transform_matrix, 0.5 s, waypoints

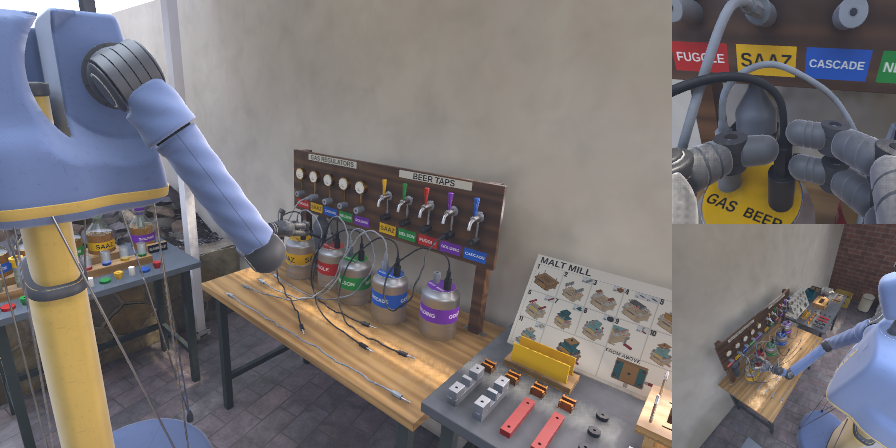R 826 122 253, 97 20 -15, 20 -98 -3, 6, tips 0 -16 159, 15 11 161, -15 15 161. Base. Camera -210 -1355 845, 61 73 -31, 77 -63 2
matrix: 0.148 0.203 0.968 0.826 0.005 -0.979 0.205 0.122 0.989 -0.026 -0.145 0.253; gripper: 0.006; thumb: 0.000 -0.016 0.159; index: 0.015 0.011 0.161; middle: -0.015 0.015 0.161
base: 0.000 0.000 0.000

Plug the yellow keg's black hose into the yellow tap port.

matrix: 0.145 0.203 0.968 0.826 0.003 -0.979 0.205 0.122 0.989 -0.027 -0.143 0.280; gripper: 0.023; thumb: 0.000 -0.024 0.158; index: 0.015 0.022 0.160; middle: -0.015 0.022 0.160
